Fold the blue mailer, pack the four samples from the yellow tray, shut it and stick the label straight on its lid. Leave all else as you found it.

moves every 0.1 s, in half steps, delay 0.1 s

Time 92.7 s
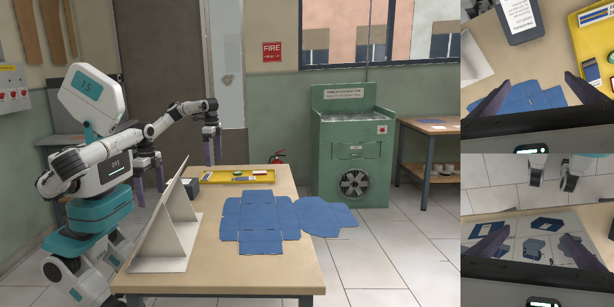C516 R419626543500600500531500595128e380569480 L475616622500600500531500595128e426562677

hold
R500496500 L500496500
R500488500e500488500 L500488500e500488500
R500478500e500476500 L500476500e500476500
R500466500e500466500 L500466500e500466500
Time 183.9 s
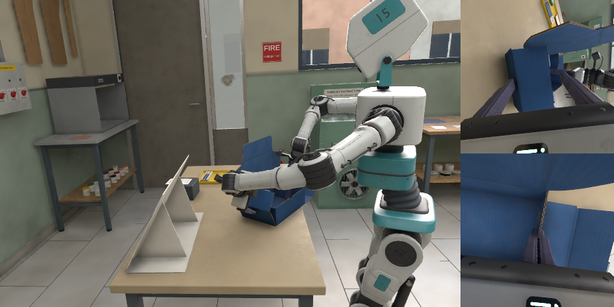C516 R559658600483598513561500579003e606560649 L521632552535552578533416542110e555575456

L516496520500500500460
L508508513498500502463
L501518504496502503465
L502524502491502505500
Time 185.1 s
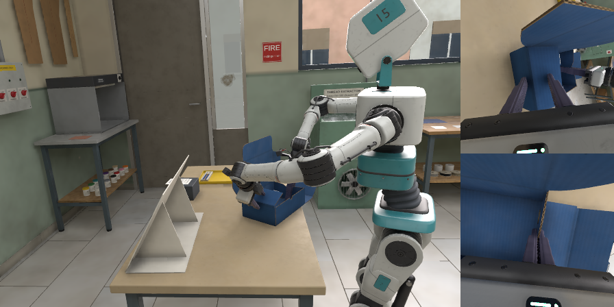C516 R559658600483598513561500579003e606560649 L523638554527568568544428554048e554572456

L505518505466496532500
L510522501459498537500
L515524496457498535500e484470514
L517528490457500535500e478480528
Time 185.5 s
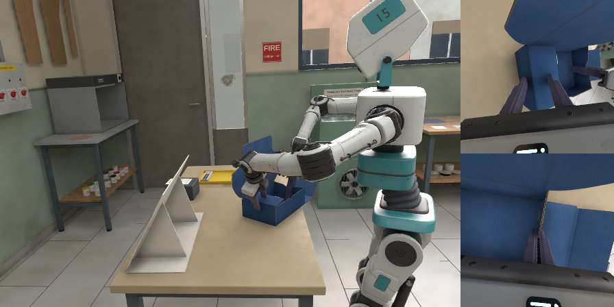C516 R559658600483598513561500579003e606560649 L524641555512584553554450567048e553568456

L518526488457502535506e473490541
L514520486459514535500
L508512487464528534519
L497508494475546527500
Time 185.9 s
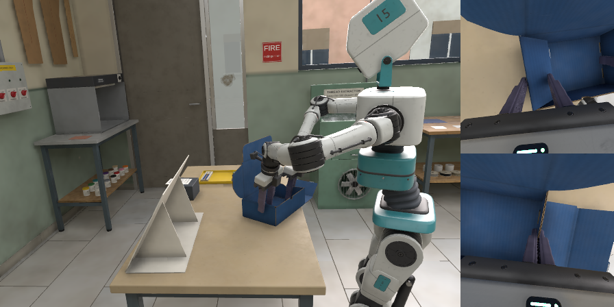C516 R559658600483598513561500579003e606560649 L528645552488596525566489575049e548565463

L490506503485562520535
L483504506488568517500
L481504508488568517511
L475506503488568519500e498486502
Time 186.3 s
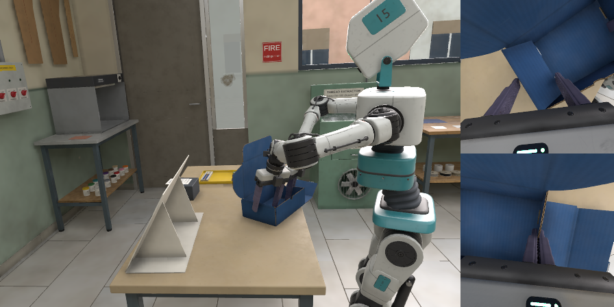C516 R559658600483598513561500579003e606560649 L527646553479596519590512541085e546565467

L474504499488568519500e500486498
L470496496488560517500
L478488499492550515500
L486480496501530522500
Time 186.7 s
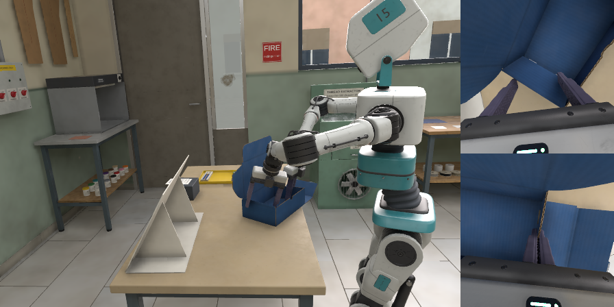C516 R559658600483598513561500579003e605560649 L522646554477595522596525493095e546562467

L495474493510518529500
L502476498505530527500
L505484507492546519500
L501502504480540502500
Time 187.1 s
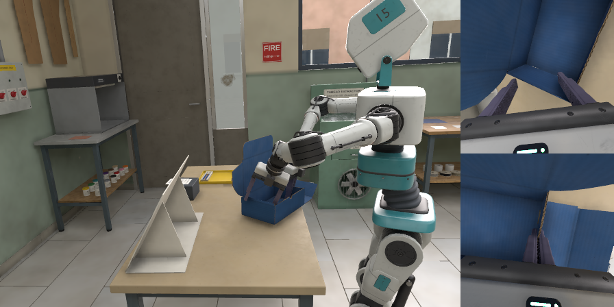C516 R558658599482598511561503579003e606560650 L521641554466589531588542476096e549562461

L494514501475520487500
L492520499477506491500
L493520495483500504500
L493522491485498508500e486498529
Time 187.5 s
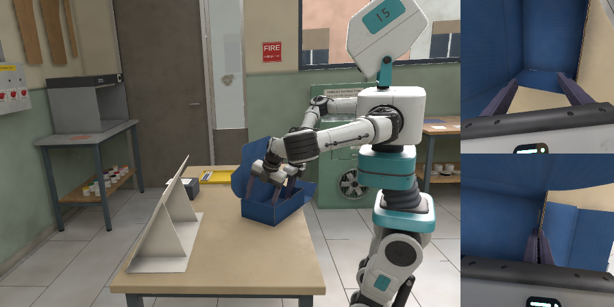C516 R558658599483598513562500579003e605560648 L522642555474594524582534455095e546560467

L493524489483498508500
L491530489483498508500
L492536487485498506500
L492540487488498503500
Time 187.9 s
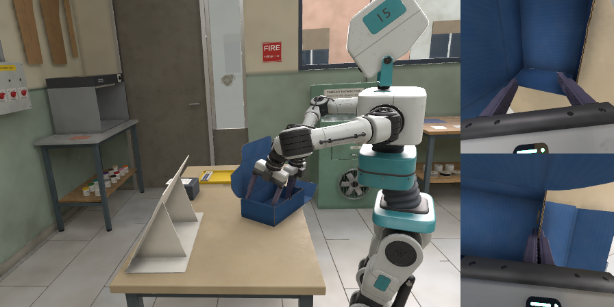C516 R559658599483598513562500578003e605560648 L522643555466593516580537453095e543559473

L492546487
L492550485491500495500
L492556485491498491500
hold
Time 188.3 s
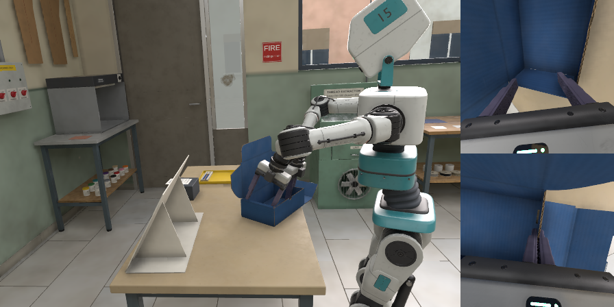C516 R559658600483598513562500578003e605560648 L521644555459590514577542452095e542561475

hold
hold
L492534487494500483500
L493518489500502484500
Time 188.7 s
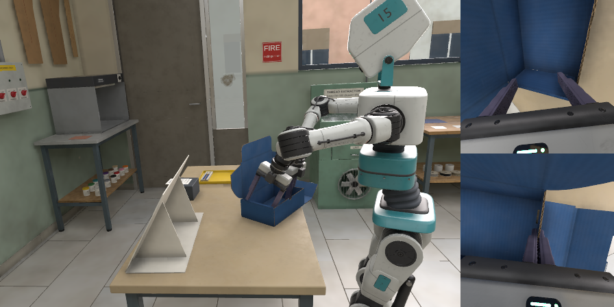C516 R559658600483598513562500578003e605560648 L521644555458589514576544453095e542561475

L493508489507502489500
L495500489511502495500
L495496489508500497500
L499496494506500497500
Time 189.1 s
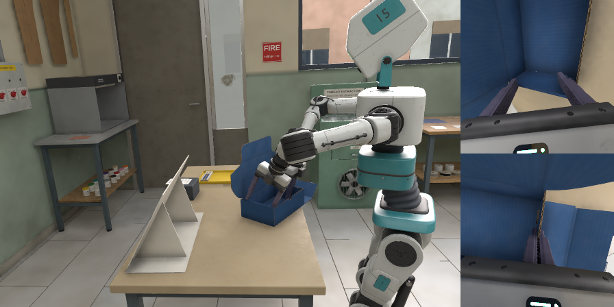C516 R559658600484598513562500578003e605560649 L521644555461590521576544453095e545561468

L497496496
hold
L494500497
hold
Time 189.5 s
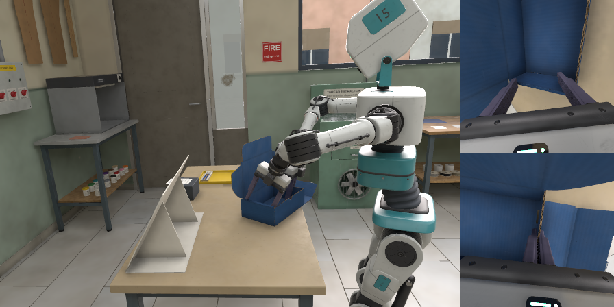C516 R559658599483598513562501579003e605560649 L521643554462589526577545455095e547561465

hold
L491506495494500497500
L489512495489498495500
L487514494485496494500
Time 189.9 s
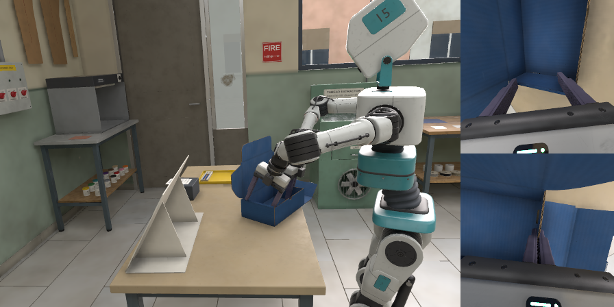C516 R558658599483598513562500578003e605560649 L521643554464590525577544454095e546561465

L489518493482496496500
L489522491482496496500
L489526489484496496500
L489534489486496496500
